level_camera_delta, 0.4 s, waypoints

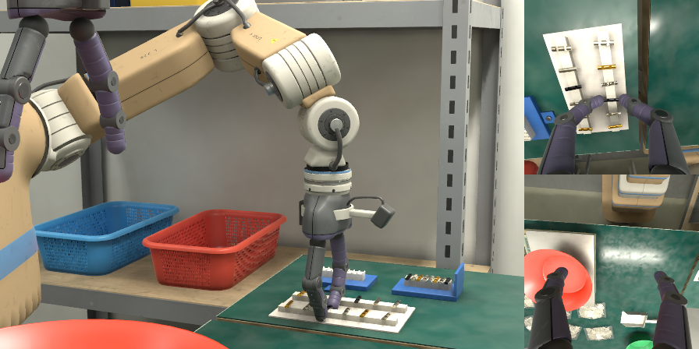R -150 80 612, 0 100 0, 36 0 93, 126, tips 0 -74 146, 0 74 147. L 81 336 1007, 0 100 0, -46 0 -89, 21, tips 0 19 146, 0 -19 146. Base. Camera 355, 0 16 99, 100 1 0

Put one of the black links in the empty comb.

R500500500500500500500 L500496500500500500484t500496499i500506498
